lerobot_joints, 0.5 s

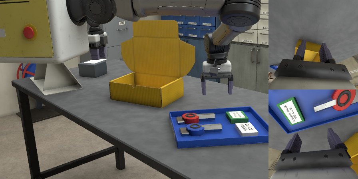R joints 16 88 -44 113 77 -64 13, 343 -506 96, 0 0 -100, -24 97 0, 80. L joints 76 23 -85 91 77 -90 -30, 541 59 176, 0 -1 -100, 99 -12 0, 42. Torso joints 383. Base. Camera -908 -695 484, 89 36 -28, 36 -93 -7
{"right_j1.pos": 15.8, "right_j2.pos": 88.4, "right_j3.pos": -44.5, "right_j4.pos": 112.6, "right_j5.pos": 76.7, "right_j6.pos": -64.5, "right_j7.pos": 12.6, "right_grip.pos": 85, "left_j1.pos": 75.8, "left_j2.pos": 22.6, "left_j3.pos": -84.6, "left_j4.pos": 90.5, "left_j5.pos": 77.0, "left_j6.pos": -89.6, "left_j7.pos": -29.7, "left_grip.pos": 45, "t1.pos": 383.5, "forward.pos": 0.0, "left.pos": 0.0, "turn_left.pos": 0.0}

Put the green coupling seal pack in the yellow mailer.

{"right_j1.pos": 10.9, "right_j2.pos": 96.9, "right_j3.pos": -49.8, "right_j4.pos": 107.3, "right_j5.pos": 84.4, "right_j6.pos": -51.2, "right_j7.pos": -7.3, "right_grip.pos": 85, "left_j1.pos": 76.4, "left_j2.pos": 23.6, "left_j3.pos": -84.7, "left_j4.pos": 90.9, "left_j5.pos": 77.6, "left_j6.pos": -89.7, "left_j7.pos": -38.2, "left_grip.pos": 45, "t1.pos": 383.5, "forward.pos": 0.0, "left.pos": 0.0, "turn_left.pos": 0.0}
